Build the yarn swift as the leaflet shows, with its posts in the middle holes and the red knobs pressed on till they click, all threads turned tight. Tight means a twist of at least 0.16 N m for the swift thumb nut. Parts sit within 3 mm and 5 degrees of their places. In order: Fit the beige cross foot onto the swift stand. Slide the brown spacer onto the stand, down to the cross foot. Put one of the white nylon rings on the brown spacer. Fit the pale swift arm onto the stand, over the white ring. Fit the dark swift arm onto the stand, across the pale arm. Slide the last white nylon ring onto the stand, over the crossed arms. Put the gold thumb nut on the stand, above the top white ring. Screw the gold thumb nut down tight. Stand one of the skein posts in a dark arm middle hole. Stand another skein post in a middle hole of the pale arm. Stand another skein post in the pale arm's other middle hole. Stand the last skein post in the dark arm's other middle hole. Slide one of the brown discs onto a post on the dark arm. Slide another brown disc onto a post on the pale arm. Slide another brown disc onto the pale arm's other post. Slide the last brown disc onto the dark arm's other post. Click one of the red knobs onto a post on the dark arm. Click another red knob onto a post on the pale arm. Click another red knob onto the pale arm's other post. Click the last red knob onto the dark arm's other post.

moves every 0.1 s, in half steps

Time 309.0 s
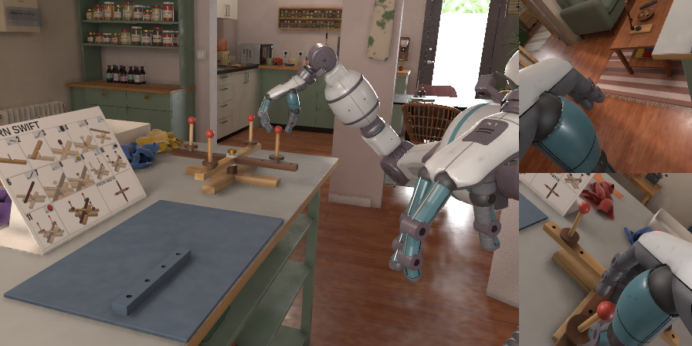C517 R518571618496600500401496510038t522528653i534587655m509587654e622601625 L560562379500600500590500545119t521514652i530370654m506370654e653538302

R503440499e484454512
R506418497e496420520
R513406489t500496500i500504500m500504500e508406523
R524406477t500494500i500506500m500506500e500418516
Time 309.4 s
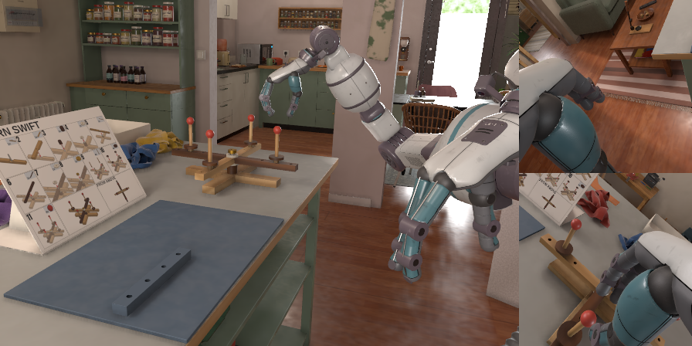C517 R519556617496600500401496510040t522528653i534588655m509588654e621588628 L560562379500600500590500545119t521514652i530370654m506370654e653538302

R531418472e497436510
R530436471e505452507
R522458480e504468505
R512480491
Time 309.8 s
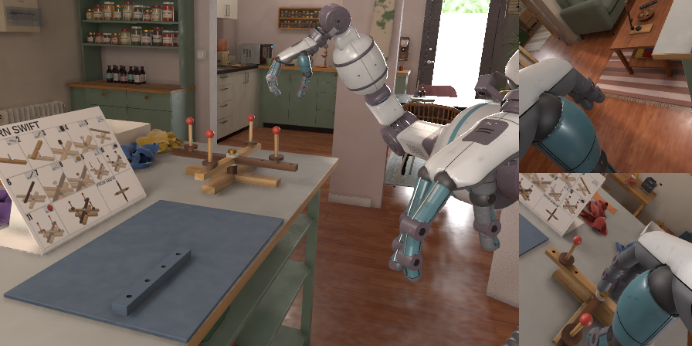C517 R524543611496600500401496510050t522523653i534593655m509593654e621577630 L560562379500600500590500545119t521514652i530370654m506370654e653538302

hold
hold
hold
hold
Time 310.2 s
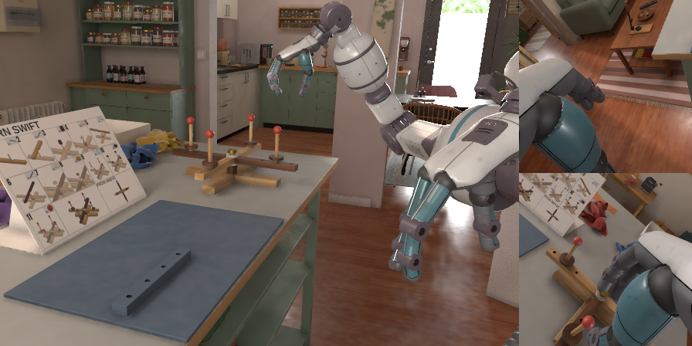C517 R525542611496600500401496510050t522523653i534593655m509593654e621577630 L560562379500600500590500545119t521514652i530370654m506370654e652538302

hold
hold
hold
hold
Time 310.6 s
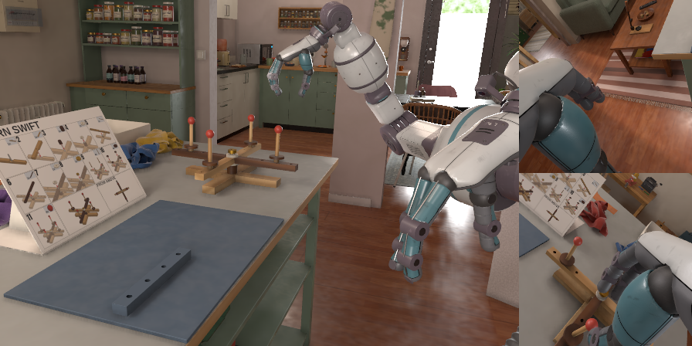C517 R525542611496600500401496510050t522523653i534593655m509593654e621577630 L560562379500600500590500545119t521514652i530370654m506370654e653538302

hold
hold
hold
hold
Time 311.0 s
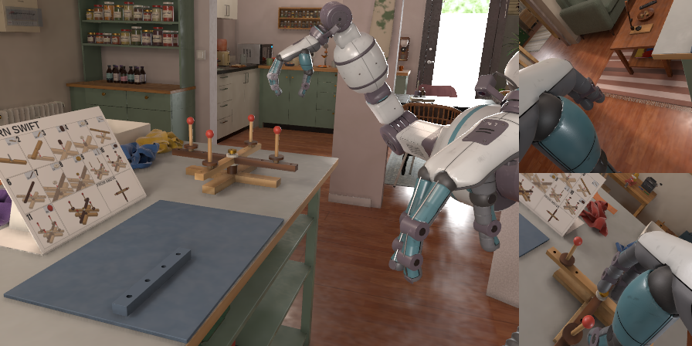C517 R525542611496600500401496510050t522523653i534593655m509593654e621577630 L560562379500600500590500545119t521514652i530370654m506370654e653538302

hold
hold
hold
hold
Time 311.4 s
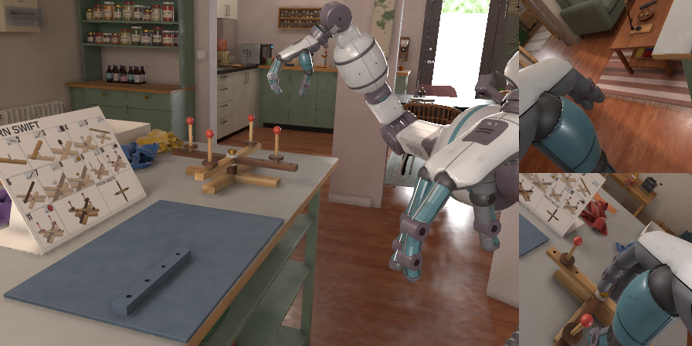C517 R525542611496600500401496510050t522523653i534593655m509593654e621577630 L560562379500600500590500545119t521514652i530370654m506370654e653538302

hold
hold
hold
hold
